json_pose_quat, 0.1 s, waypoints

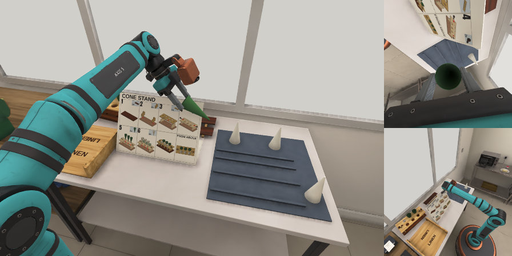R 616 -134 321, 8 -56 -82, 97 -14 19, 55. Camera -16 -319 700, 77 18 -61, 24 -97 1
{"arm": {"position": [0.616, -0.134, 0.321], "rotation": [0.253, 0.740, 0.604, -0.155], "gripper": 0.055}}

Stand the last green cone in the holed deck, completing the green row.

{"arm": {"position": [0.668, -0.041, 0.385], "rotation": [0.203, 0.786, 0.578, -0.078], "gripper": 0.051}}
